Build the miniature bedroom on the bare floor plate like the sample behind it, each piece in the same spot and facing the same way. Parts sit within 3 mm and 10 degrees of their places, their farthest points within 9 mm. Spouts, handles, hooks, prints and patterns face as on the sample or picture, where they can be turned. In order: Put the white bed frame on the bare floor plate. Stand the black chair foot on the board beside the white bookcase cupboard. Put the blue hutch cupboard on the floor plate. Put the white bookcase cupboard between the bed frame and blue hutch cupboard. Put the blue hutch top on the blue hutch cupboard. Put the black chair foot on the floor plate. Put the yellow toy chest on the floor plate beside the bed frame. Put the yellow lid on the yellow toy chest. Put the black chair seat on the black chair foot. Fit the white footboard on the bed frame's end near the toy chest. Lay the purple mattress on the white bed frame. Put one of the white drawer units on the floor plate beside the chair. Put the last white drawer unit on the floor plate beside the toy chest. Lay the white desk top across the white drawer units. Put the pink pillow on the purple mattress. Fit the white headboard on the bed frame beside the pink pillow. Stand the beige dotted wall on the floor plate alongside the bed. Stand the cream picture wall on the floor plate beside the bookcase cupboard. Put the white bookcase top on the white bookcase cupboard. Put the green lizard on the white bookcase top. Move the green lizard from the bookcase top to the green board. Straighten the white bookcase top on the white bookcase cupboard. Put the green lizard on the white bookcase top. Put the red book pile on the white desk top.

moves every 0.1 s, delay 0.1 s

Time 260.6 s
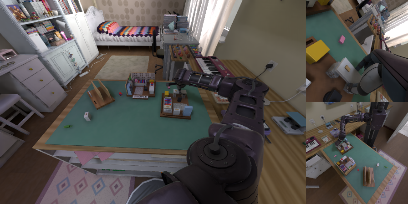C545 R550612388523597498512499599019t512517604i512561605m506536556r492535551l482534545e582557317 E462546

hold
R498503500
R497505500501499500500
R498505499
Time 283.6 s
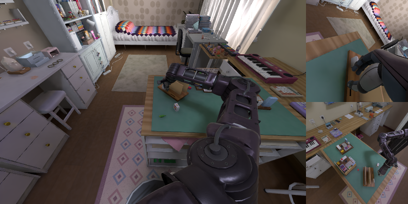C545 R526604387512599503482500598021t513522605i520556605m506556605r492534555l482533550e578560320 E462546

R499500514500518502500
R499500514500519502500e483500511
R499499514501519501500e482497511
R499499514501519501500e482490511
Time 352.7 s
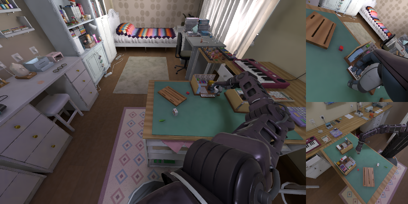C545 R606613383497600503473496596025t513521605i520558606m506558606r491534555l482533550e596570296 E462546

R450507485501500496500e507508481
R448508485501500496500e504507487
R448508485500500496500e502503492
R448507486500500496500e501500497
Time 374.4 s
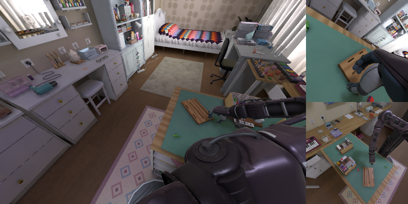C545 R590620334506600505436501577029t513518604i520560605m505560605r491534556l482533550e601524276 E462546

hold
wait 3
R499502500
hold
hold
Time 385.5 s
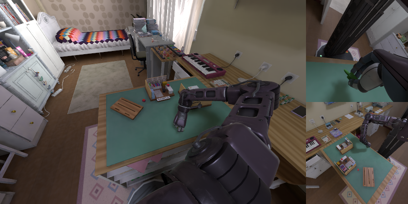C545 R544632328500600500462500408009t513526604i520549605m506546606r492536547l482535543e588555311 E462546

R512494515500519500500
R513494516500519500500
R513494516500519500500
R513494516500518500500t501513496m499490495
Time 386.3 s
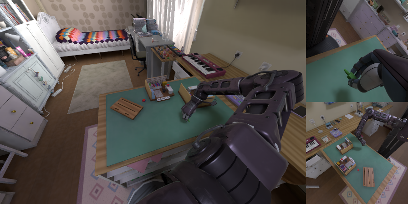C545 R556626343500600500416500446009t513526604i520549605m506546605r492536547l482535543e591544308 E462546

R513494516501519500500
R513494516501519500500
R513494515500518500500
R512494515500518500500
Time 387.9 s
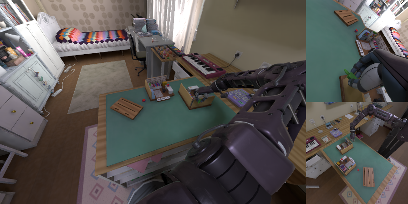C545 R579615369500600500413500550009t513526604i520549605m506546605r492536547l482535543e592537305 E462546

R513494516501518499500
R513494516500519500500
R512494516500519500500
R513496515501519499500
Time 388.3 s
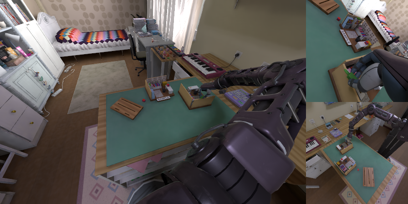C545 R585612376501600500430500572009t513526604i520549605m506546605r492536547l482535543e591536305 E462546

R512498515501518499500
R512500514500517500500
R510505512500516500500
R507512509501512500500
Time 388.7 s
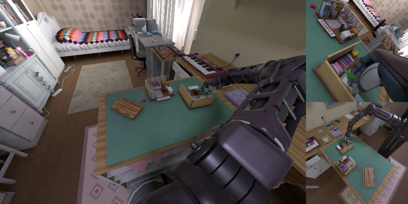C545 R591611383501600500452500588009t513526604i520549605m506546605r492536547l482535543e589536308 E462546

R503517504501507500500
R501512501
R499505500500501499500
hold
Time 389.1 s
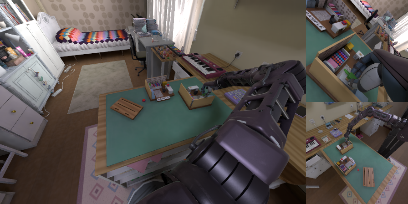C545 R593616386501600501463500593009t513526604i520549605m506546605r492536547l482535543e589539309 E462546

R499500499
hold
Rt499513496i500497499m499490494
R499500499
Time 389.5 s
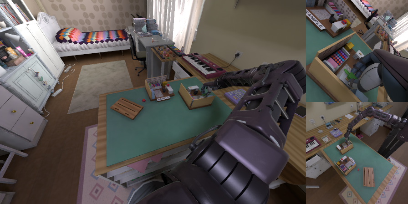C545 R593616386502600501464500593009t513526604i520549605m506546605r492536547l482535543e589539309 E462546

hold
hold
R499500499
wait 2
R500503498499499501500
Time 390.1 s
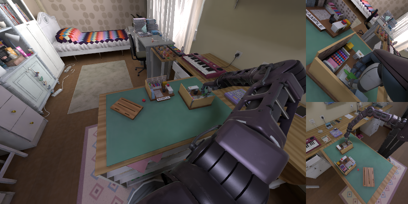C545 R593616386502600501464500593009t513526604i520549605m506545605r492536547l482535543e589539309 E462546

R500505498
R500505498500499500500
R499503499
R499503499
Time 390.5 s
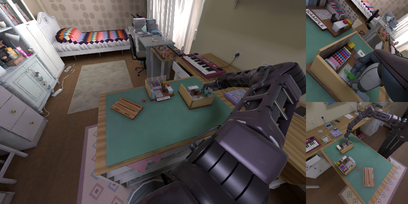C545 R594618385501600500462500593009t513526604i520549605m506545605r492536547l482535543e589541309 E462546

R499503499
R499503499
R499503499
hold
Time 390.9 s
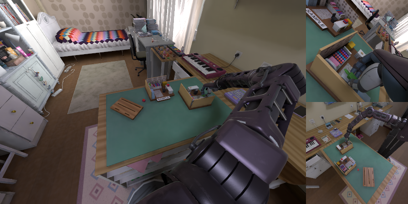C545 R594618385501600500462500593009t513526604i520548605m506545605r492536547l482535543e589541310 E462546

hold
R499501499t500510497i499498500m499492496
R499499499t500504499i500499500m499497499
Rt500499500i500501500m500501500
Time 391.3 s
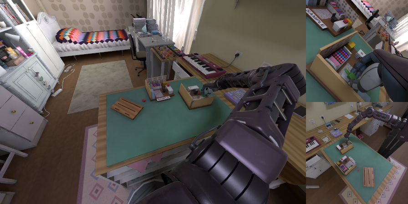C545 R594618385501600500462500593009t513525604i520549605m506545605r492536547l482535543e589541310 E462546

R499499499t500497500i500503500m500503500
R499497499
R499496499i500502500
R499494499t500501500i500501500m500504500r500500501l500499501
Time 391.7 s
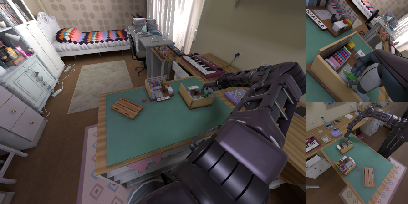C545 R594617385501600500462500593015t513523604i520551605m506548605r492536547l482535543e589540309 E462546

R499492499t500503500i500501500m500505500r500499504
R499494499i500501500m499504500r500499503l500498504
Rt499502500i500501500r500498503l500499503
R499500500i500501500m499501500r500498503l501498503
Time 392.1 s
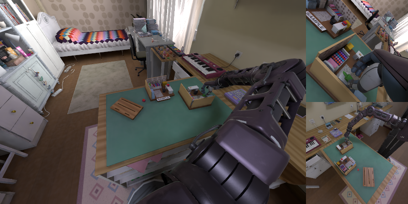C545 R594615385501600500462500593015t513525604i520552605m506553605r492534551l482533546e589538309 E462546

Rl501500504
Rr500500502
R499499499r500500502
R500493497499497500500l500500501
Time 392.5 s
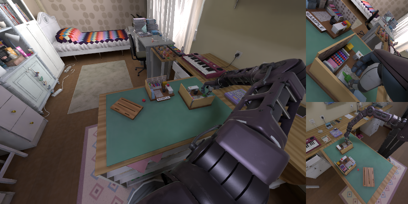C545 R594615385501600500462500593015t513525604i520553605m505553605r492533554l482533549e589538309 E462546

R502488495499494500500r500500501
R505489492498490499500r500501501e504500494
R506495490498488499500e504505497
R504505493497489499500
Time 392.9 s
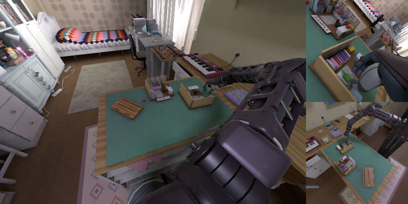C545 R595610383502600498452503588015t513525604i520553605m505553605r492533555l482533550e589537308 E462546

R501510497498492499500
R499509498499495499500
hold
R499500499500500500500
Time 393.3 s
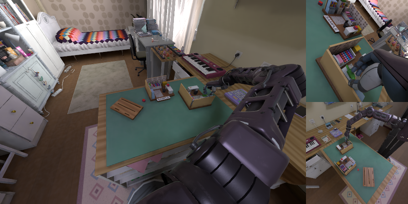C545 R596613381503600496443505582015t512525604i520553605m505553605r492534555l482533550e590541309 E462546

hold
hold
R499504499
R499506499
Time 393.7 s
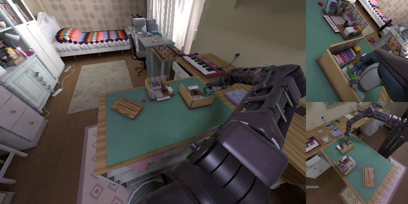C545 R596614382503600496444505582015t512525604i520553605m505553605r492534555l482533550e590542309 E462546

R499507499
R498507499
R497507499
R496507499
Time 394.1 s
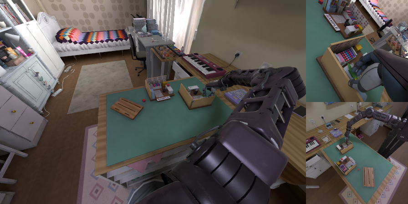C545 R596616382503600496444505583015t512525604i520552605m505553605r492534555l482533550e590543309 E462546

R495508499i500502501
R495510499i500504502
R495512499i501506502
R495513500i501508503m501505503
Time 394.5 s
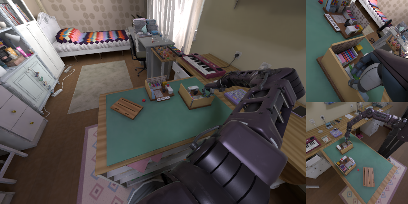C545 R595617382503600497444504583010t512525604i519547604m505549603r492534555l482533550e590544310 E462546

R496514500i502511503
R497515500i502512503m501509504
Ri502512502m501509504
Rm501510505
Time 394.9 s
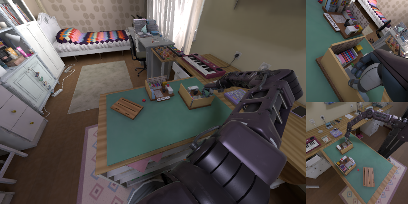C545 R595618383503600498444503583012t512525604i519550605m505550603r492534555l482533550e590545311 E462546

Ri501509502m501509505
Ri500501500
Ri499495499m500501501
Ri499493499m499498499
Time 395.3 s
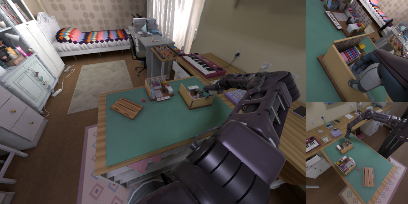C545 R594621382503600496444505583021t512525604i521560606m506559608r492534555l482533550e589547309 E462546

R500494498m499495498
R502489499
R502485499m500497498
R502485499
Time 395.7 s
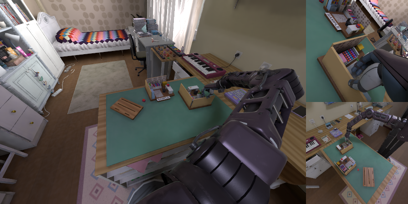C545 R595617381503600496444505582016t512525604i520554606m505554606r492534555l482533550e589544309 E462546

R502486499
R501488499
R501491499
hold
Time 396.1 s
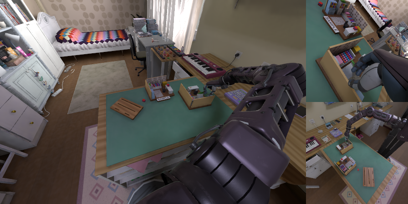C545 R596612382503600496444505582016t512525604i520553606m505554605r492534555l482533550e589541309 E462546

hold
hold
hold
R496502506498506498500t500498500i500502500m500502500
R494503512496513497500t500493500i500507500m500507500
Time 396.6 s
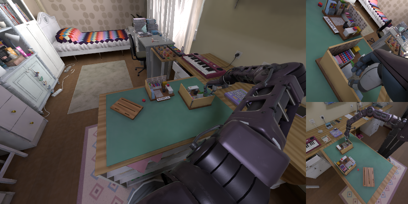C545 R596611382503600495445506583016t512525604i520553606m505554605r492534555l482533550e589540309 E462546

R493504514495515497500
R493503514495515497500
R494503514495514496500
R495502513496514496500
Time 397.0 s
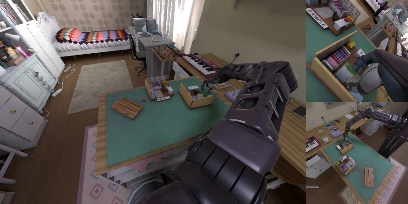C545 R594613388506599487464515592029t512519604i520560606m505561605r492534555l482533550e586541313 E462546

R494502512496513497500
R494502512497512497500
R495503511497511497500
R495503509497510498500
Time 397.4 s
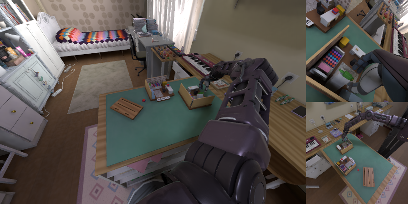C545 R592613393508598479483522596029t512518604i520560606m505561605r492534555l482533550e579542319 E462546

R496503504498506499500
R498502500
R500501499
hold
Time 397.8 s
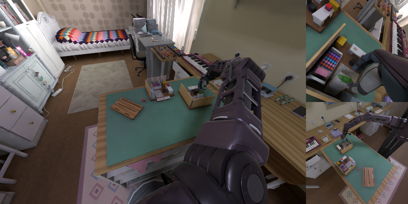C545 R591614395507597476491524597029t512518604i520560606m505561605r492534555l482533550e574544323 E462546

hold
hold
R498504496500497501500t500503500i500497500m500499500
R498507494499494502500t501508499i500495499m500497500r500500499l500500499
R499509494499493502500t500502500i500498500m500499500r499500500l501500500
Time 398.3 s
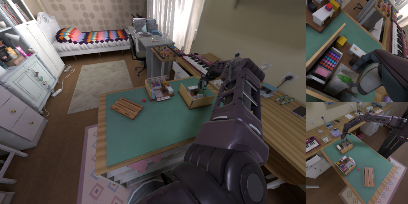C545 R591615395507597476489524596029t512519604i520560606m505561605r492534555l482533550e574544323 E462546

R499508495499494502500t501506499i500496499m500497499r500500499l500500499
R499507496500496502500t500501500i500499500m500499500r500500501l500500501
R499506497500497501500t500506498i500497499m500497499r500500499l500500499
Rt499497501i500501501m500499501r500500501l500500501
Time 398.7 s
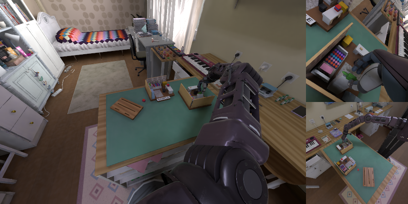C545 R591618393506597476480525595019t513525604i520555605m505558604r492534555l482533550e575548323 E462546

hold
Ri500502500
Rt500498500
Rt500506500i500494500m500495500
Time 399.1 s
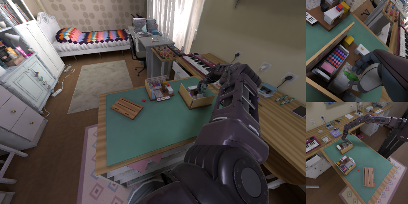C545 R591619393506597476478525594022t512522605i520556605m505557605r492534556l482533550e575549323 E462546

Ri500496500
Ri500495500m500494500
Rt500505500i500494500m500494500
Rt500505500m500494500
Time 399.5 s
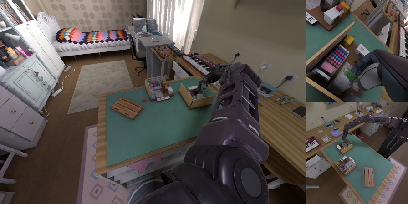C545 R591619393506597476478525594011t512528605i520552605m505551606r492534556l482533550e575549323 E462546

Rt500503500i500494500m500494500
Rt501504499i500498499m500498499
Rt501509496i499497498m500497497r500500498l500500498
Rt501513495i499496498m499496497l501500498
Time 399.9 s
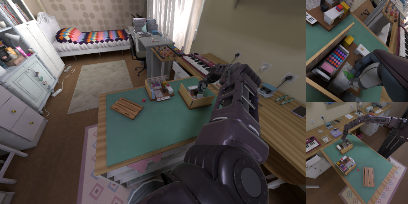C545 R591619393506597476478525594007t512528605i520548606m506548606r492534556l482533550e575549323 E462546

Rt501512496r500500497
Rm499495498l501500498
Ri499494498r500500498
Rr500500498l500500498
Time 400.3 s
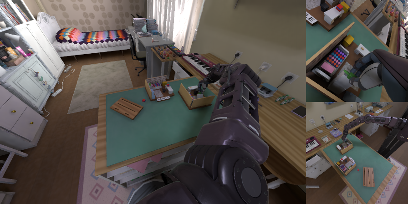C545 R591619393506597476478525594006t512530604i520549606m505549605r492534553l483533548e575549323 E462546

R499498499
R498495500r500500498l500500498
R498491500
R499488500r500500498l500501498
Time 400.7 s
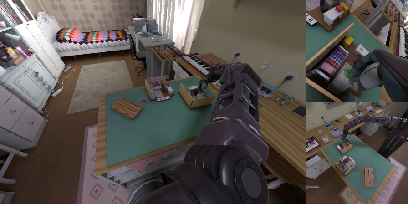C545 R591618394506597476478525594006t512530604i520548605m505549605r492534551l482533546e575548323 E462546

R499486499
R499486498
R499491498r500501498l500501499
hold
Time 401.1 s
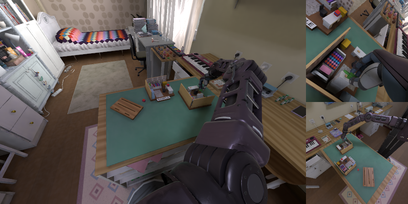C545 R591612394506597476478525594006t512530604i520548605m505549605r492534549l482534544e575545322 E462546

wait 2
Rm500495498r499501499l500501499
hold
R498500498
hold
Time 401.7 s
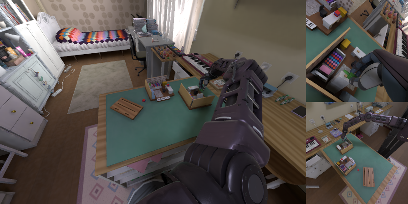C545 R591612394506597476478525594006t512530604i520548605m505549605r491535547l482536543e576544322 E462546

hold
R499500498
hold
R499500496
R498501487498501500500
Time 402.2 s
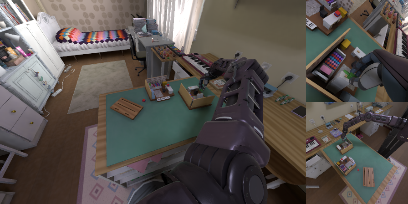C545 R591612394506597476478525594006t512530604i520548605m505549605r491535547l482536543e576544322 E462546

R498501475495501499500
R499502463492501498500
R499502455490501498500
R499502451489502498500
